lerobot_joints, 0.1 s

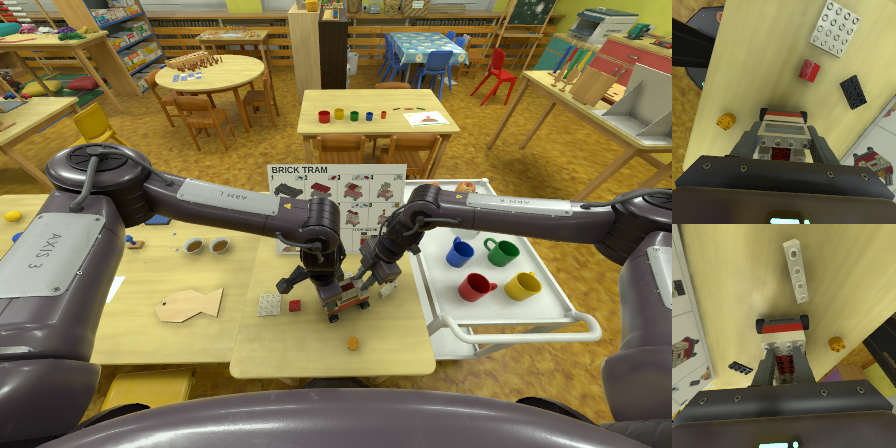R joints 86 43 -107 106 -56 11 41, 408 -77 90, -16 39 -91, -93 -37 0, 25. L joints 93 17 -110 110 -71 -4 114, 367 24 96, 0 0 -100, 93 37 0, 63. Torso joints 704. Base. Head -1 50. Camera 133 -2 671, 64 -1 -77, -1 -100 0
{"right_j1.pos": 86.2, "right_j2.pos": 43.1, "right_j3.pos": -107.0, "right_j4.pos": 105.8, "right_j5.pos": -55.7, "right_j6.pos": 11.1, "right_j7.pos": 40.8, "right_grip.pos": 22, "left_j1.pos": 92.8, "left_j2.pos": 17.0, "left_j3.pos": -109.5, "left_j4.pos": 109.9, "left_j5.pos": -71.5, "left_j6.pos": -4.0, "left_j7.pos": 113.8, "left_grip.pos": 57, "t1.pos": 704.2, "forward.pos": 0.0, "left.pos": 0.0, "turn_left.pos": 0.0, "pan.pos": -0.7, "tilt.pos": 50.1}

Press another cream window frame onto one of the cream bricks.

{"right_j1.pos": 86.2, "right_j2.pos": 43.1, "right_j3.pos": -107.0, "right_j4.pos": 105.8, "right_j5.pos": -55.6, "right_j6.pos": 11.1, "right_j7.pos": 40.8, "right_grip.pos": 22, "left_j1.pos": 92.6, "left_j2.pos": 16.9, "left_j3.pos": -109.7, "left_j4.pos": 109.7, "left_j5.pos": -71.3, "left_j6.pos": -4.2, "left_j7.pos": 113.7, "left_grip.pos": 48, "t1.pos": 704.2, "forward.pos": 0.0, "left.pos": 0.0, "turn_left.pos": 0.0, "pan.pos": -0.7, "tilt.pos": 50.1}
